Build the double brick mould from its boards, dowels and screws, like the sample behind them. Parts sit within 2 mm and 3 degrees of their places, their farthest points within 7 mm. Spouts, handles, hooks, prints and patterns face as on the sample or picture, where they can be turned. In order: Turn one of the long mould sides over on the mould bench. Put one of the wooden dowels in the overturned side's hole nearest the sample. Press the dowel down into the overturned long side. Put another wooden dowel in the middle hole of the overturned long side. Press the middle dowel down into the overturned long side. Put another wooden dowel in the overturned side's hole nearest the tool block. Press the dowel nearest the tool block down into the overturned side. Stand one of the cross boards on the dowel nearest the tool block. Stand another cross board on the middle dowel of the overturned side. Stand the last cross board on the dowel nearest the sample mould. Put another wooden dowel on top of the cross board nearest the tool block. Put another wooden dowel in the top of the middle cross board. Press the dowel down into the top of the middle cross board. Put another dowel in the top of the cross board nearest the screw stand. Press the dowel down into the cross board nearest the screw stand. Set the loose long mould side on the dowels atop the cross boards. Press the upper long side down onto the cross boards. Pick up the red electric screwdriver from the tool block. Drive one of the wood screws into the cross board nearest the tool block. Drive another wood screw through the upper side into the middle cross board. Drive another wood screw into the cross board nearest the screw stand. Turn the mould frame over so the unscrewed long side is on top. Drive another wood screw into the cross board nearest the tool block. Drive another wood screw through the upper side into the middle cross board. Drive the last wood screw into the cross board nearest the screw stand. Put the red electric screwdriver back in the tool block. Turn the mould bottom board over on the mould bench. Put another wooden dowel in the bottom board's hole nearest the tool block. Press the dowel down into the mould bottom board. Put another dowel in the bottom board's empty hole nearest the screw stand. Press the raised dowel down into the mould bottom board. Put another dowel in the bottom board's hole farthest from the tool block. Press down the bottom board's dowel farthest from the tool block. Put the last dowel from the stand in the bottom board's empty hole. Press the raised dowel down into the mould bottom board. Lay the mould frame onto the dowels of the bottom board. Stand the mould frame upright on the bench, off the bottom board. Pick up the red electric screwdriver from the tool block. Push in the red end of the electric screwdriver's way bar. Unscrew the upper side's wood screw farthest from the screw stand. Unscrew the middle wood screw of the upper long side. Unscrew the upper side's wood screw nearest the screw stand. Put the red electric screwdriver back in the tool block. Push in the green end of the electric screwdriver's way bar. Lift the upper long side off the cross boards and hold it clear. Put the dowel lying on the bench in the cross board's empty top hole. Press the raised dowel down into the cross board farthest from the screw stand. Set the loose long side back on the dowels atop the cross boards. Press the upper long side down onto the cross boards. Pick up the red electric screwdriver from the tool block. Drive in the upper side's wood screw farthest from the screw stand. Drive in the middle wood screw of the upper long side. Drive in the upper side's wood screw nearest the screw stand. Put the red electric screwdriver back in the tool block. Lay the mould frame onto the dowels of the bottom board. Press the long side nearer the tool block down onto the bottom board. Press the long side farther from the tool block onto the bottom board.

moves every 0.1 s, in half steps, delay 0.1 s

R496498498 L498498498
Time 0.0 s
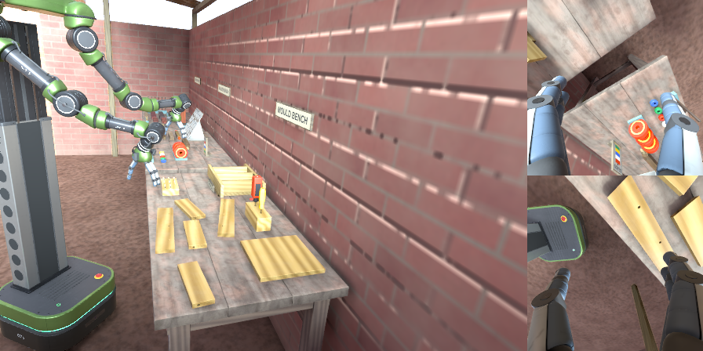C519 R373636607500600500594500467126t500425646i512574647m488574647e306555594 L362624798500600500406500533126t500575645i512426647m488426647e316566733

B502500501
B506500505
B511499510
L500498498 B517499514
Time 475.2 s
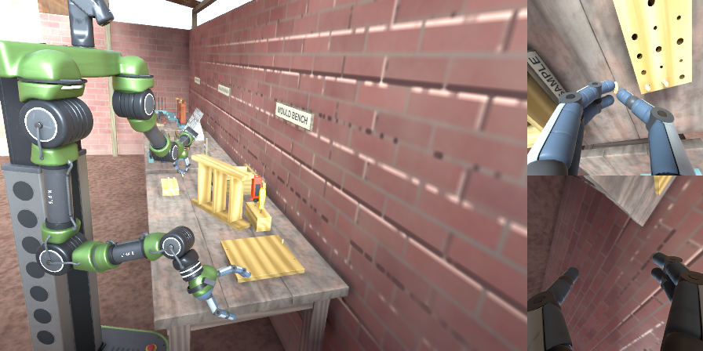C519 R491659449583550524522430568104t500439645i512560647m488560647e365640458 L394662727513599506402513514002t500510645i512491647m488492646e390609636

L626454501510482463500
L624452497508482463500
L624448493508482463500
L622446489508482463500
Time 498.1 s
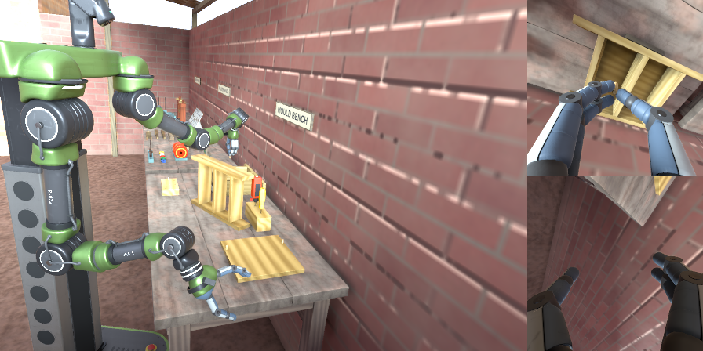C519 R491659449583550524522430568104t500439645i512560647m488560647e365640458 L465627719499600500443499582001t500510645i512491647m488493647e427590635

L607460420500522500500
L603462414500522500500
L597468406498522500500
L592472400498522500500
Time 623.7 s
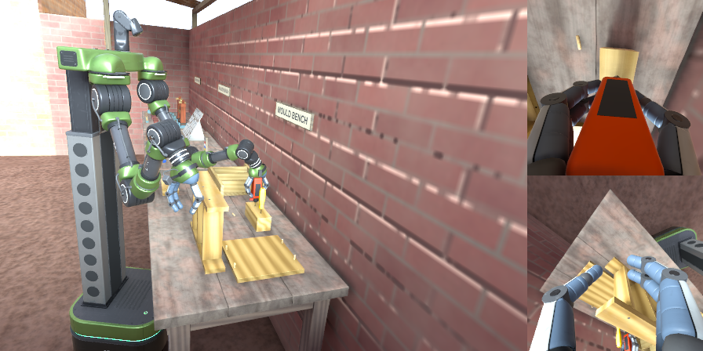C519 R445612486501600503408500540034t500474645i512525647m488525647e391620535 L502652633500600500595500533036t500527644i512475646m488475646e411622664

L496400500
L489384489498504500500
L480380473498510500500
L463396446498520502500
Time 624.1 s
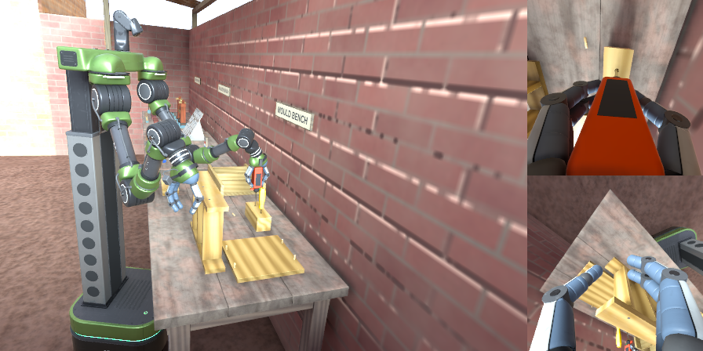C519 R445611486501600503408500540034t500474645i512525647m488525647e391620535 L501638633500600500595500532036t500527644i512475646m488475646e414619662

L447418421498530502500
L438446401498536502500
L432466392498540502500
L429476388498540502500
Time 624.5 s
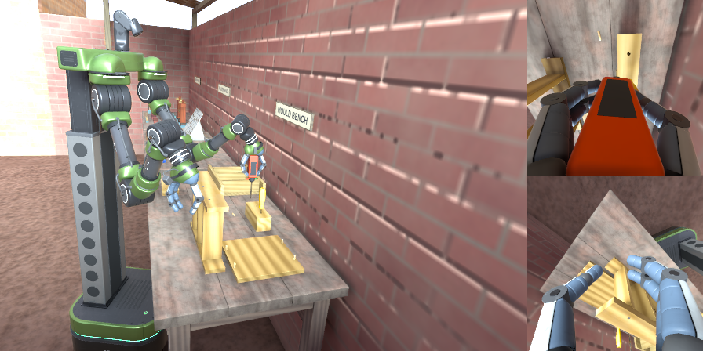C519 R445611486501600503408500540034t500474645i512525647m488525647e391620535 L494623620500600499598501517036t500527644i512475646m488475646e415615655

L434480394496538502500
L454484427496526502500
L476490465
hold
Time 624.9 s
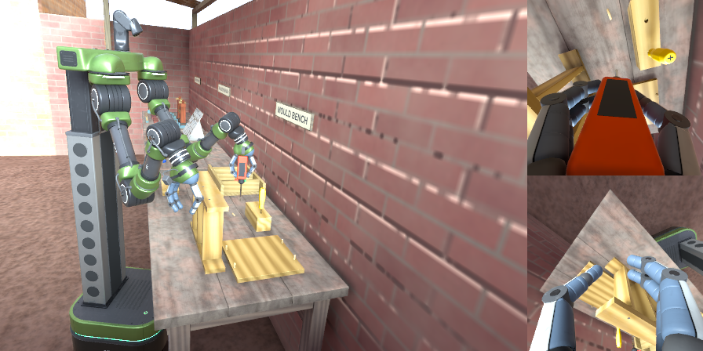C519 R445611486501600503408500540034t500474645i512525647m488525647e391620535 L483619602498600498600502495036t500527644i512475646m488475646e411614648

hold
hold
hold
hold
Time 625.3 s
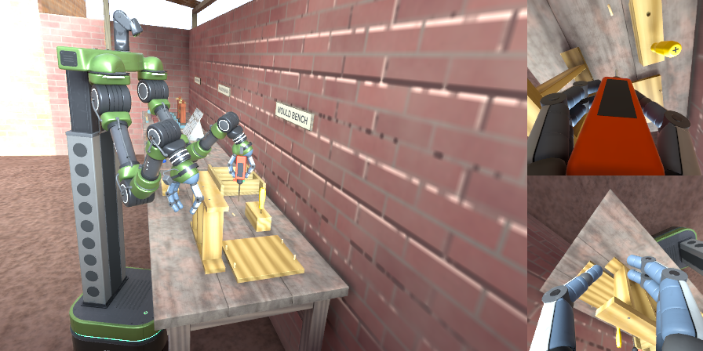C519 R445611486501600503408500540034t500474645i512525647m488525647e391620535 L482619601497600497600502494036t500527644i512475646m488475646e411614648

R498494502 L496494502
R498486502e502488500 L496484502e502486498
R498472502e502474500 L498470502e502472498
R496458502e500458500 L498454502e502456498
R496444502e502448498 L498444502e504446498
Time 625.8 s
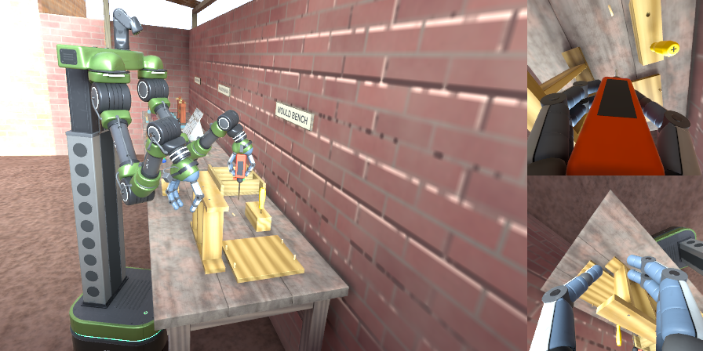C519 R446609486501600503408500540034t500474645i512525647m488525647e391619535 L482616601497600497600502494036t500527644i512475646m488475646e411612648

R496436502e506442496 L496434502e504442496
R498436502e506442496 L498434502e506442496
R498440504e504446498 L498438502e504444496
R498448504e502448500 L498446502e502446498
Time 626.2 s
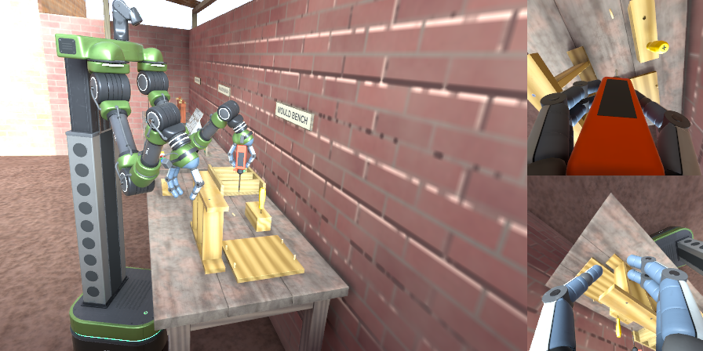C519 R445598486502600503408500540034t500474645i512525647m488525647e392609534 L482606601497600497600502494036t500527644i512475646m488475646e412603647

R498448504e500450502 L498448502e502448500
R496448502e500448500 L498446502e502448498
R496446502e502448500 L496444502e502446498
R496446502e502448500 L496444504e502446498
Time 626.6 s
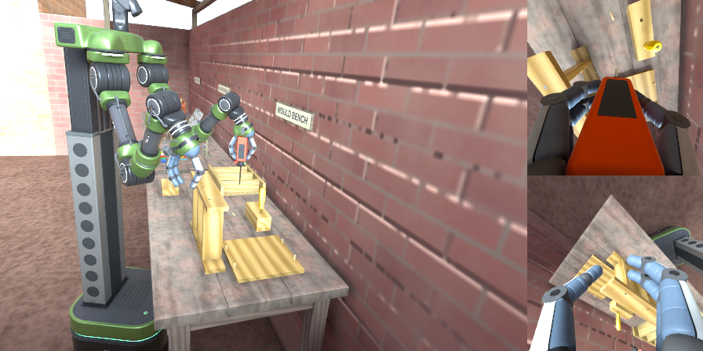C519 R445589486501600503408500540034t500474645i512525647m488525647e392600534 L482597601497600497600502494036t500527644i512475646m488475646e412594647

R498448502e500448500 L496446502e502448500
R498448502e500448500 L498446502e502446498
R498448502e502448500 L498444502e502446498
R496448504e500448500 L498446502e502446498
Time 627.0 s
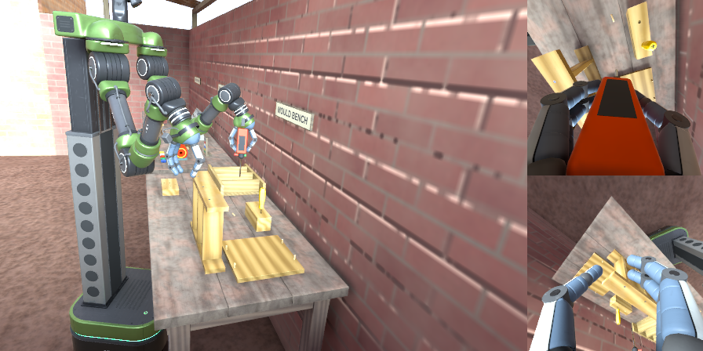C519 R445579486501600503408500540034t500474645i512525647m488525647e392589534 L482587601497600497600502494036t500527644i512475646m488475646e412583647

R496450504e500450502 L498448504e500448500
R496456504e498452504 L498454504e498450502
R498468502e496462506 L496466504e498460502
R498482502
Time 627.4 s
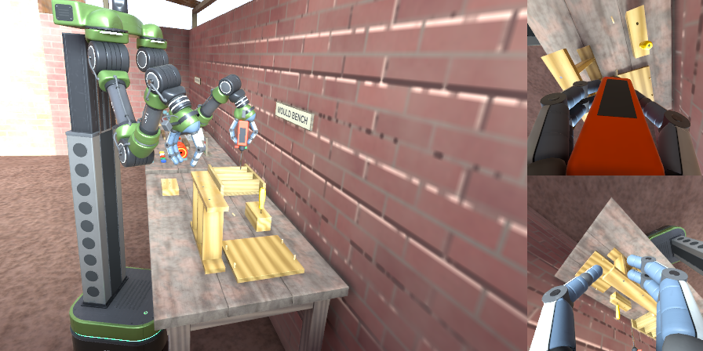C519 R445572486501600503408500540034t500474645i512525647m488525647e392583534 L482580601497600497600502494036t500527644i512475646m488475646e412576647

L496492502t500467486m500527489
hold
hold
hold
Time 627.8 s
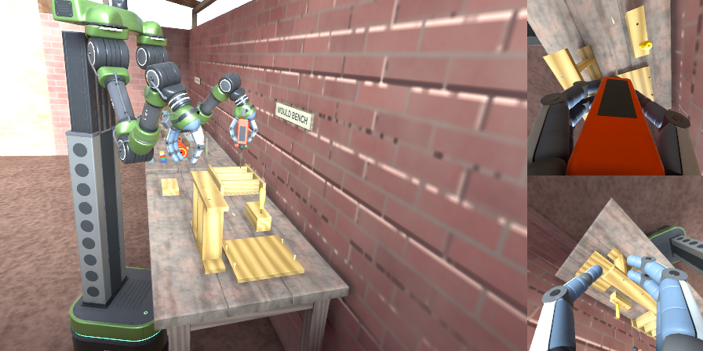C519 R445571486501600503408500540034t500474645i512525647m488525647e391580535 L482579601497600497600502494036t500527644i512475646m488475646e411574648

hold
R498502538488490497500t500495500i500505500m500505500 L500496500502502498500
R502510574476480493500t500487500i500514500m500514500 L504496498
R506516602467474490500t500483500i500517500m500517500
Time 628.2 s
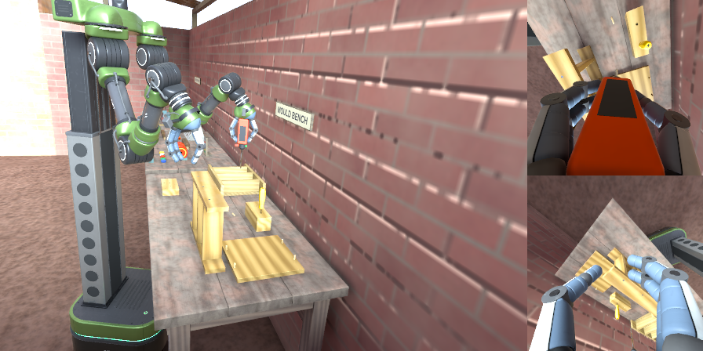C519 R446572489502600499407502537039t500471645i512527647m488527647e391581536 L482579600498600498600502493036t500527644i512475646m488475646e411574648

R508518610465472490500m500514500 L500496502500502500500
R506518610465470490500
R506518608467470490500
R506518604467470488500
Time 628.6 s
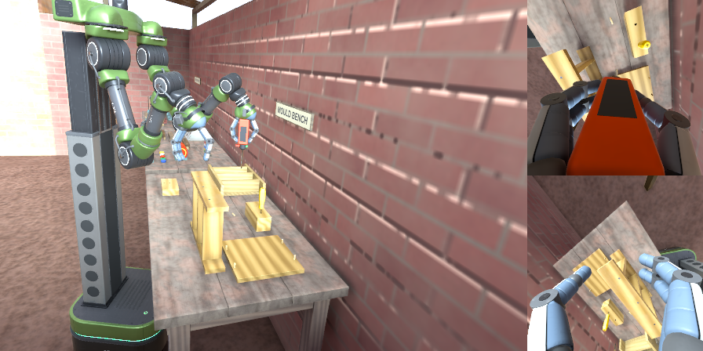C519 R448576509511597477402515516069t500456645i512542647m488542647e382593557 L483579600498600498600502492036t500527644i512475646m488475646e411573647

R506520602467472488500
R504520602465472490500
R504518604465472490500
R504516602465470490500
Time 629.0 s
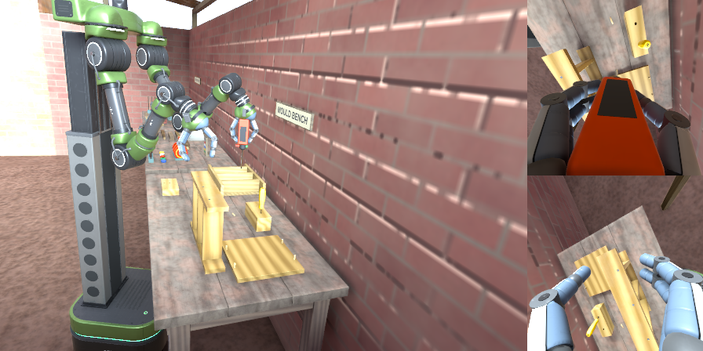C519 R449579524521590463402522498069t500456645i512542647m488543647e372597568 L483579600498600498600502492036t500527644i512475646m488475646e411573647

R504518602467470488500
R502518600467470488500
R502518598467470488500
R502516596465470490500
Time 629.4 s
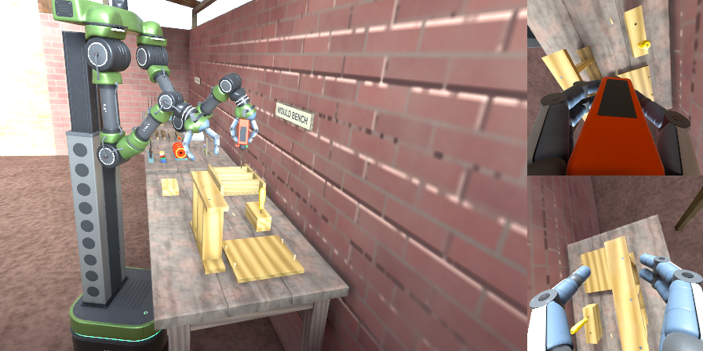C519 R451582541534579450406525476069t500456645i512542647m488543647e354600578 L483579600498600498600502492036t500527644i512475646m488475646e411573647

R504516596465470490500
R504516596465470488500
R504516596467470488500
R501516594467470488500
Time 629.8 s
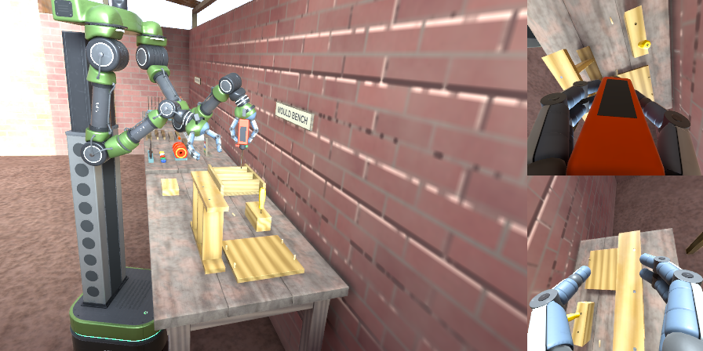C519 R452585557549565442414524455069t500456645i512542647m488543647e338598578 L483579600498600498600502492036t500527644i512475646m488475646e411573647

R501514592467470490500
R499514590465470490500
R499512588465472490500 L498496502
R499510588465472488500
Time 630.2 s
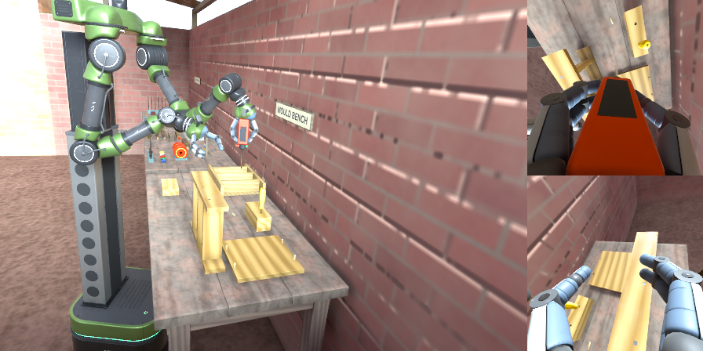C519 R453587573563549440425517436069t500456645i512542647m488543647e330596571 L483579600498600498600502492036t500527644i512475646m488475646e412573647

R497508586467470488500
R495504582467470490500
R494498574467472490500
R513492553473478492500
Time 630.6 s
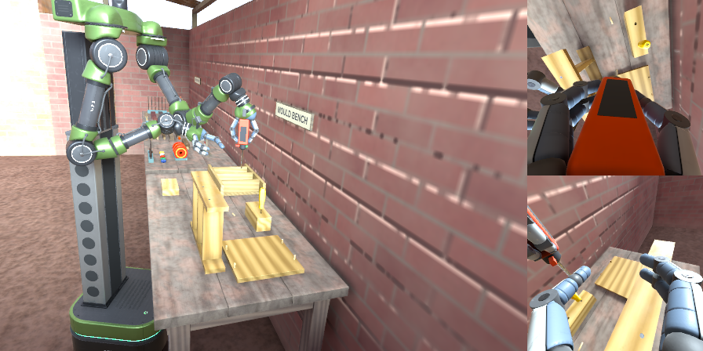C519 R453588589577531444440505420069t500456645i512542647m488543647e329595563 L483579600498600498600502492036t500527644i512475646m488475646e412573647

R534490532482484495500
R535490516
hold
hold
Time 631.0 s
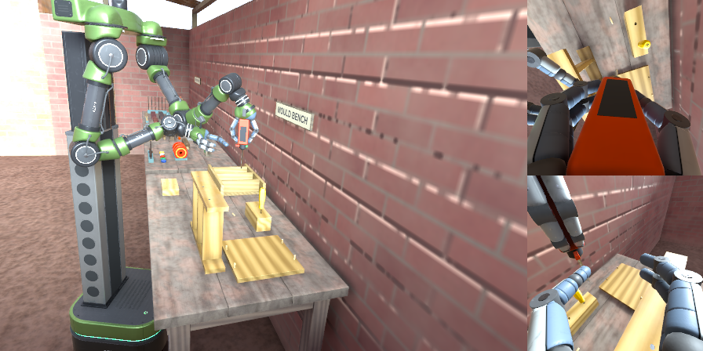C519 R459586593581525447446500416069t500456645i512542647m488543647e332596565 L483579600498600498600502492036t500527644i512475646m488475646e412573647

hold
R496498500500500498500
hold
hold
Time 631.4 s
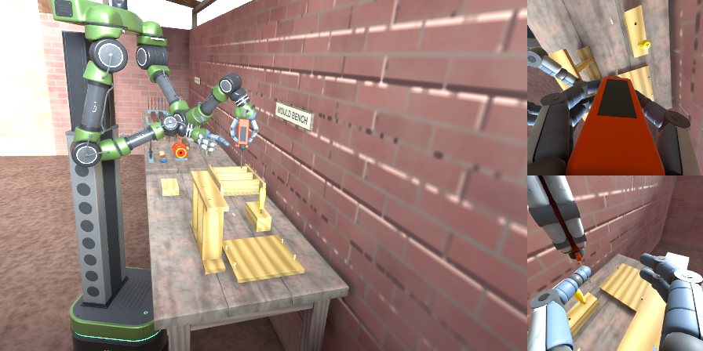C519 R459586593581524447446500416069t500456645i512542647m488543647e332596565 L483579600498600498600502492036t500527644i512475646m488475646e412573647

hold
hold
hold
R496500504 L498496504
hold
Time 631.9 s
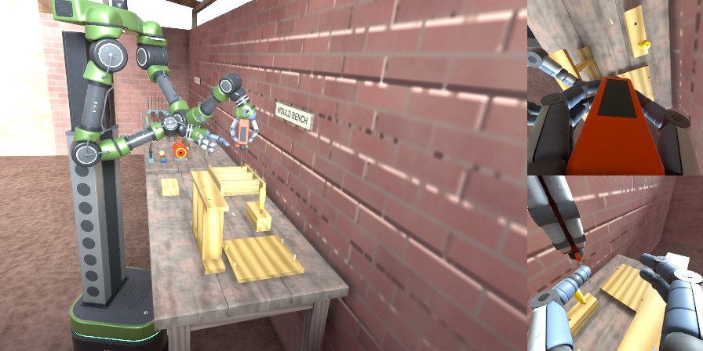C519 R459586593581524447446500416069t500456645i512542647m488543647e332596565 L483579600498600498600502492036t500527644i512475646m488475646e412573647

hold
Lt500468487i500526491
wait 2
R514498501
R530496498
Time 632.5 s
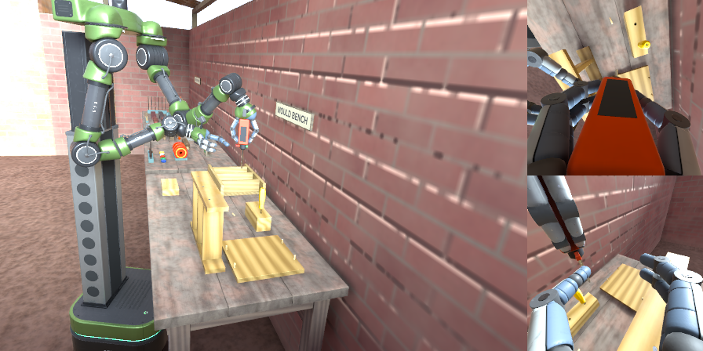C519 R459587593581524447446500416069t500456645i512542647m488543647e332596565 L483579600498600498600502492036t500528644i512475646m488475646e412573647

R536496498
R532498500
R524498501
R518498501
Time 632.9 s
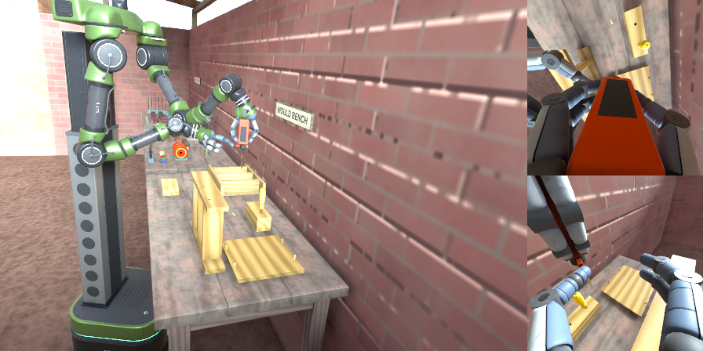C519 R465586593581524447446500416069t500456645i512542647m488543647e336597569 L483579600498600498600502492036t500528644i512475646m488475646e412573647

R514498501
R512498501
R512498501
R510500501
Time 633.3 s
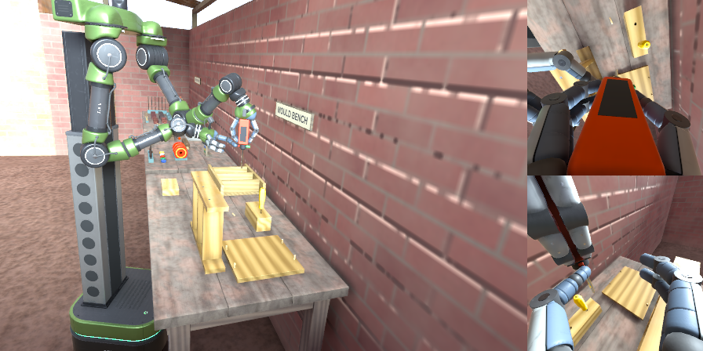C519 R468586592582524447446500416069t500456645i512542647m488543647e338598570 L483579600498600498600502492036t500528645i512475646m488475646e412573647

R508500502
hold
R504498500
Rt500497501
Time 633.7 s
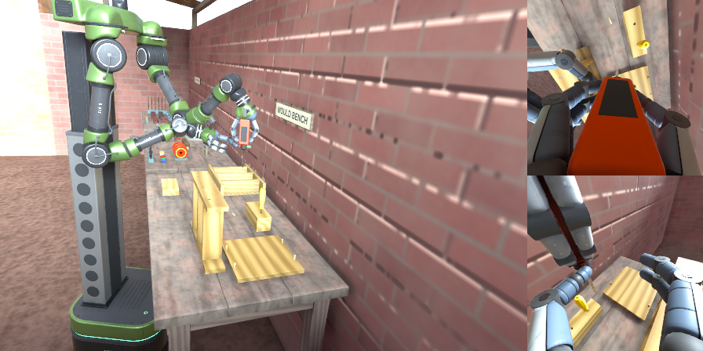C519 R469586593582524448446500416067t500458645i512542647m488543647e339598571 L483579600498600498600501492036t500528645i512476646m488476646e412573647

hold
Rt500496501
Rt500495501
hold
Rt500494500
R498500500
R480500501t500494500
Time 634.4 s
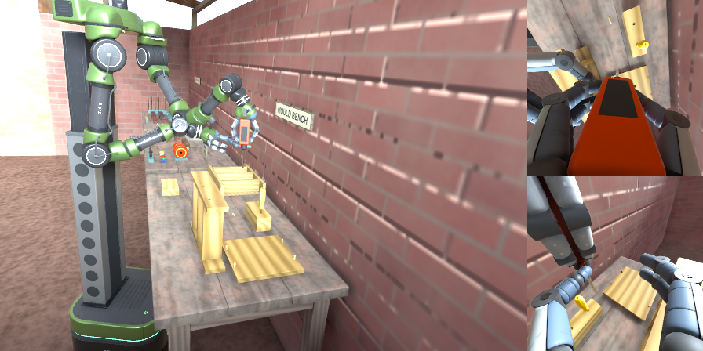C519 R469586593582524448447500416068t500458646i512542647m488543647e339598571 L484579600499600498600501492036t500529645i512476646m488476646e412573647

R458498502t500494500
R430498504
R414498507t500502500
R432498506
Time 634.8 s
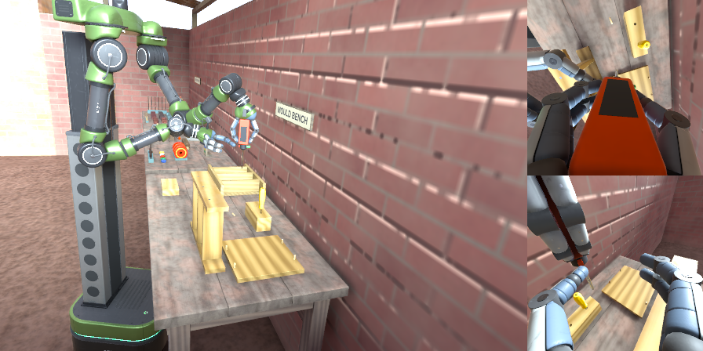C519 R464586593582524448446500416073t500452646i512542647m488543647e335597568 L483579600498600498600502492036t500528645i512476646m488476646e411573647

R462498504t500504500
hold
hold
hold
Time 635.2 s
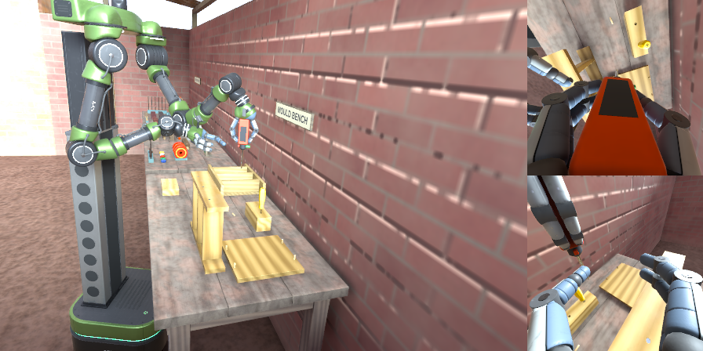C519 R455586593582524448446501416070t500455646i512542647m488543647e330595563 L483579600498600498600502492036t500528645i512476646m488476646e412573647

R498512466500514506500
R498526428503530512500
R496536402503540516500
R494536396505544518500 L496496496
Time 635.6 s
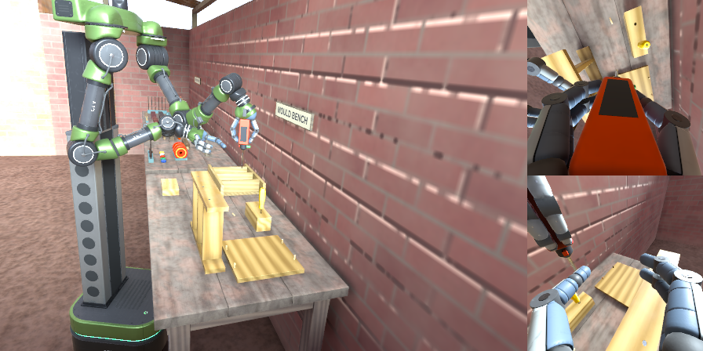C519 R455588588577527442440499420070t500456646i512542647m488543647e330595564 L483579600498600498600502492036t500528645i512476646m488476646e412573647

R488536397505544518500 L489496475500506500500
R482534399505546516500 L479494449500510500500
R474532401505546514500 L472494432500514500500
R468530402505546514500 L467492424500516500500
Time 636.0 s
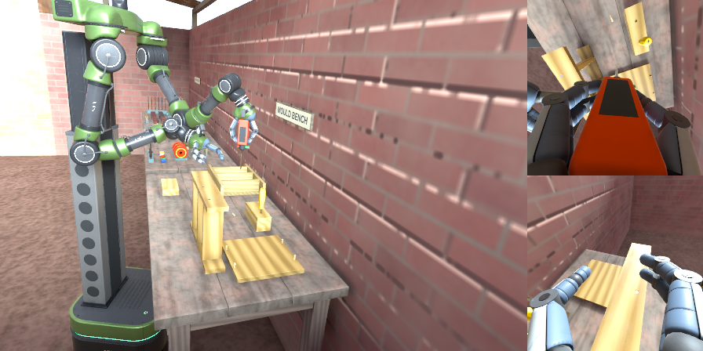C519 R453596567553537424420493441070t500456646i512542647m488543647e331596570 L481579595497600498599502488036t500528645i512476646m488476646e411571644

R462526404505546514500 L467494422500516500500
R459526408505546512500 L467492422500518498500
R455524414505546512500 L469492424500516498500
R449522417507546512500 L470494426500516500500
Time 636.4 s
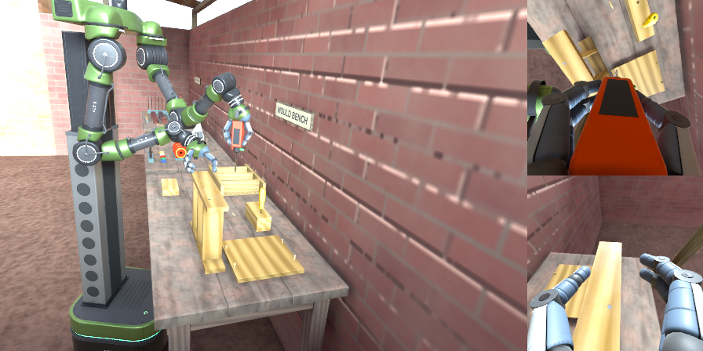C519 R447601551531542415408489462070t500456646i512542647m488543647e332597573 L476579582498600499598502480036t500528645i512476646m488476646e409569639

R445520419507546510500 L470492426500516500500
R441520423505546510500 L469494424498518500500
R438518428505546510500 L469492424498518500500
R436514432505546510500 L469492424498516500500
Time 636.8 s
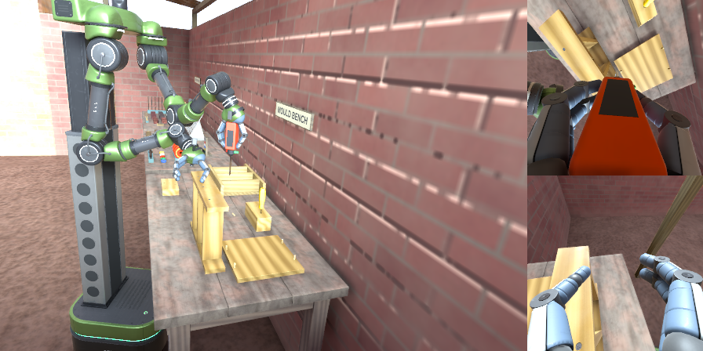C519 R438605536503547412402484488070t500456646i512542647m488543647e335598577 L472578569497600500595502470036t500528645i512476646m488476646e408564632

R432512434504546508500 L470492426500516498500
R430512438504546508500 L470494426500516498500
R427510442504546506500 L469492424500516498500
R427508448504546506500 L469492424500516500500
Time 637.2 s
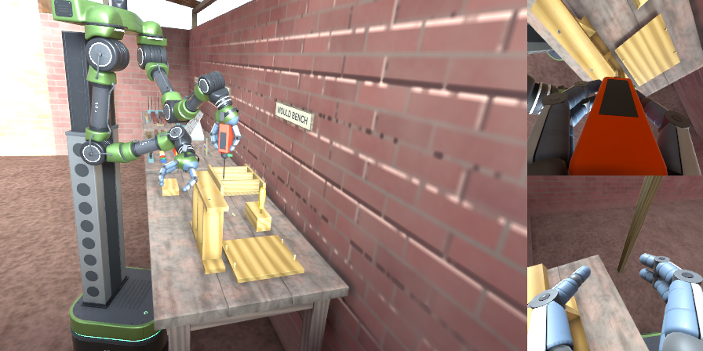C519 R426608524477549416403478514070t500456646i512542647m488543647e338598579 L467578555498600500592502460036t500528645i512476646m488476646e406559626

R425506452504548506500 L467492424500516500500
R423506456504548506500 L470492426498516500500
R421504459502548506500 L470492430498516500500
R422500463502546506500 L472494436498516500500
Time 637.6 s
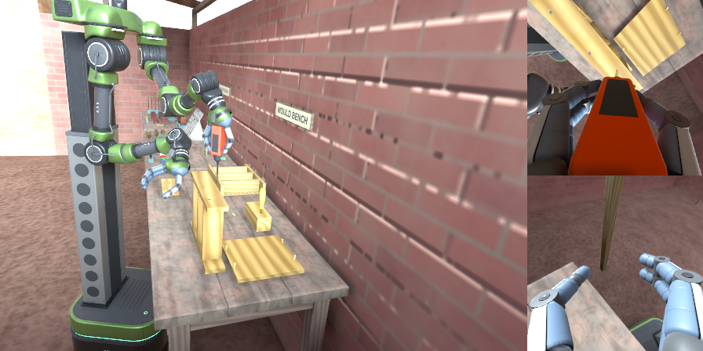C519 R411610514450550430414474543070t500456646i512542647m488543647e342599581 L461578539497600501587503451036t500528645i512476646m488476646e404548617

R422498466502546506500 L477508449500512500500
R422498470502546506500 L484522463500508498500
R420494473502546506500 L491532481
R420492477502548504500 L494532492
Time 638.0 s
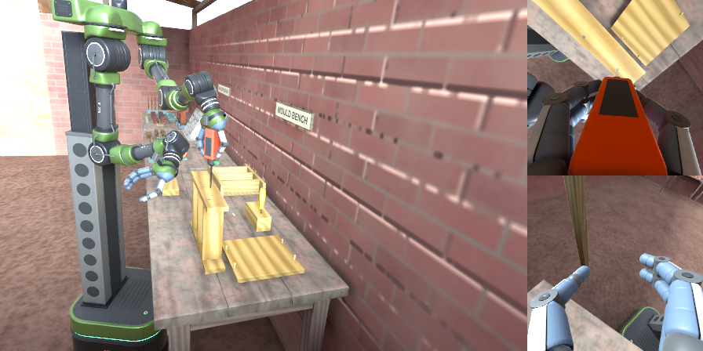C519 R397610508430549447430470565070t500456646i512542647m488543647e346599582 L458580530498600501583503445036t500528645i512476646m488476646e403543613

R421490479502548504500 L496522502
R423488480500548504500
R423484480500546502500
R423482482500546502500
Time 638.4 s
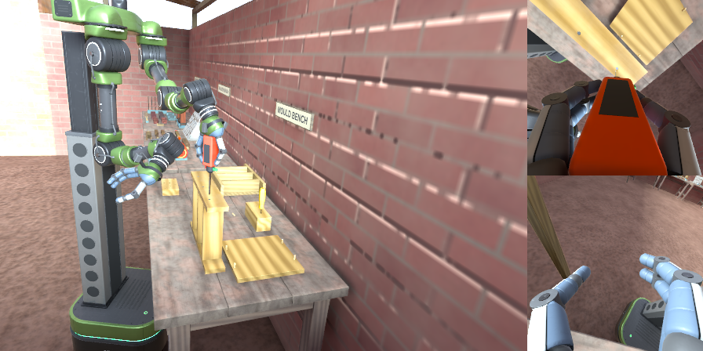C519 R383609504417548470452468582070t500456646i512542647m488543647e351599581 L458584530498600501583502445036t500528645i512476646m488476646e402544614

R421478483500546502500
R421474481500546500500
R421468479500546498500
R418460475498546496500
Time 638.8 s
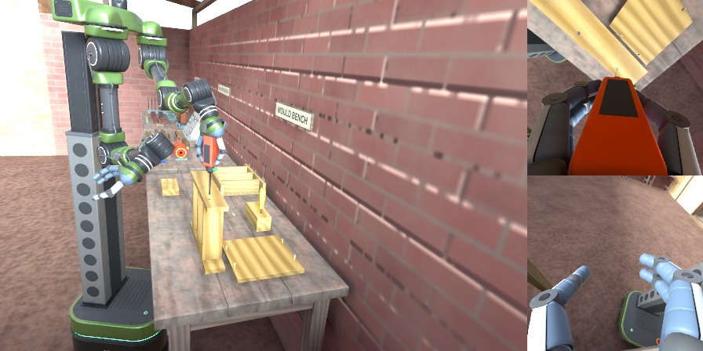C519 R371606502412547492474467591070t500456646i512542647m488543647e354600578 L458584530498600501583502445036t500528645i512476646m488476646e402544614

R414446467498546494500
R407434459495544490500
R409420449491536486500
R411412443487526485500
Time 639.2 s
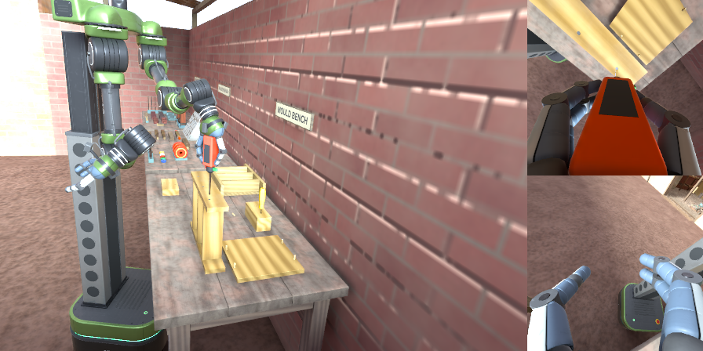C519 R356598496415551516499468595070t500456646i512542647m488543647e359599570 L458584530498600501583502445036t500528645i512476646m488476646e402544614

R418404441483514483500
R424400440479504483500
R434398440475492481500
R444400439471482484500
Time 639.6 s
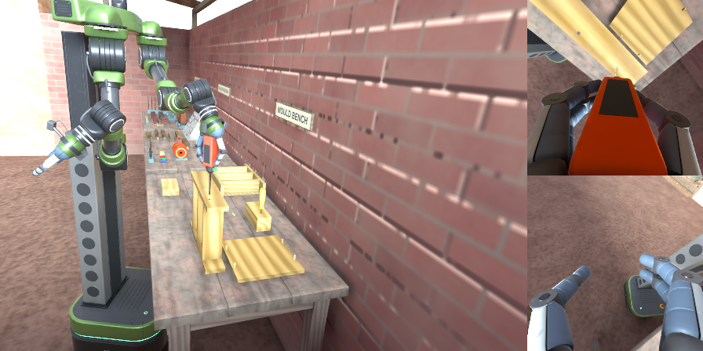C519 R341580484424562519507478597070t500456646i512542647m488543647e362596553 L458584529498600501583502445036t500528645i512476646m488476646e402545614

R463410442471472486500
R483424447471464490500
R505442454475460491500
R520460461480460495500
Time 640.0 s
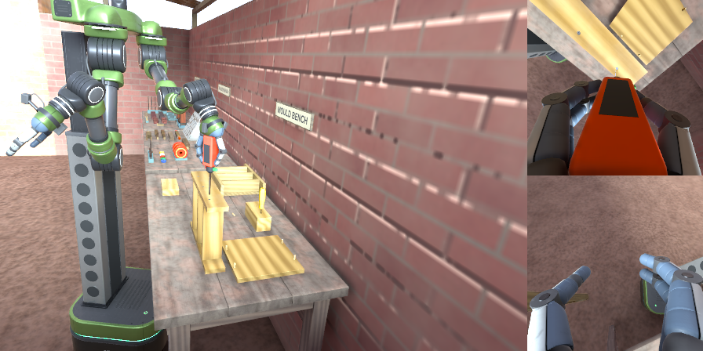C519 R335567475429570499492493599070t500456646i512542647m488543647e361593546 L458584530498600501583502445036t500528645i512476646m488476646e402545614

R519478475486472497500
R511490489
R502496500
hold
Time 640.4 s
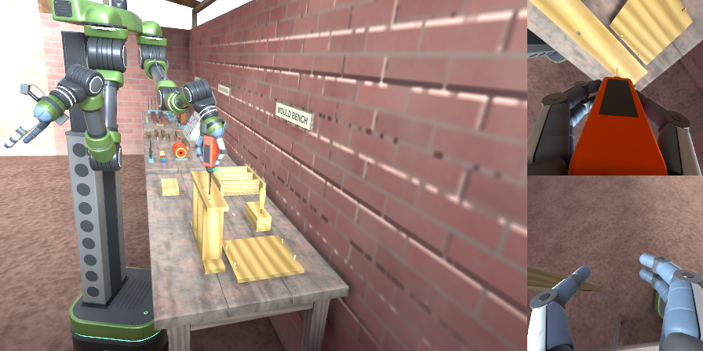C519 R339562469432571480474503597070t500456646i512542647m488543647e361593546 L458584530498600501583502445036t500528645i512476646m488476646e403545614

hold
hold
hold
L496494504
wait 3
R520502493496484498500
R543504485494468496500
